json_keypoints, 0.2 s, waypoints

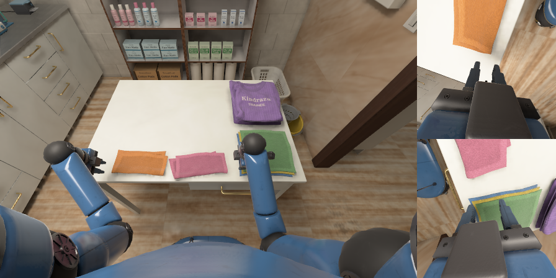R 469 -147 890, 25 0 -97, 97 4 25, 56. L 438 467 891, 25 0 -97, -97 -4 -25, 30. Base. Head 0 55. Camera 101 0 1582, 57 0 -82, 0 -100 0
{"right": {"points": [439.5, -147.5, 1005.9, 432.6, -149.0, 880.2, 506.0, -145.9, 899.0]}, "left": {"points": [409.0, 467.3, 1006.9, 414.2, 466.3, 884.4, 462.6, 468.1, 896.6]}, "base": [0.0, 0.0, 0.000], "head": [-0.002, 0.959]}

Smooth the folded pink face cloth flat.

{"right": {"points": [438.2, -150.9, 1007.4, 431.4, -152.6, 881.7, 504.8, -149.6, 900.6]}, "left": {"points": [407.2, 469.1, 1008.7, 412.7, 468.0, 886.3, 461.0, 469.8, 898.6]}, "base": [0.4, -0.5, 0.000]}
